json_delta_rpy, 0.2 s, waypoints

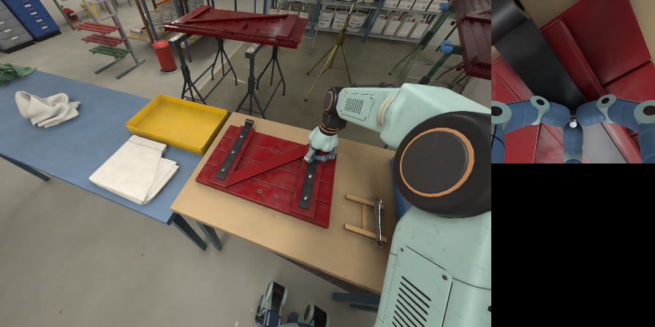R 525 202 43, 0 -1 -100, -82 -57 1, 8, tips 0 -12 132, 11 5 132, -9 5 132. Base. Camera 40 244 582, 52 27 -81, 46 -89 0

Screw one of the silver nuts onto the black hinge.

{"arm": {"position": {"x": -0.9, "y": 1.8, "z": 1.0}, "rotation": {"roll": 0.0, "pitch": 0.0, "yaw": 2.5}, "grip": 0.00, "thumb": {"thumb_x": 0.0, "thumb_y": 2.0, "thumb_z": -1.0}, "index": {"index_x": -3.0, "index_y": -3.0, "index_z": -2.0}, "middle": {"middle_x": 3.0, "middle_y": -2.0, "middle_z": -3.0}}, "base": {"forward": 0.0, "left": -0.1, "turn_left": 0.0}}
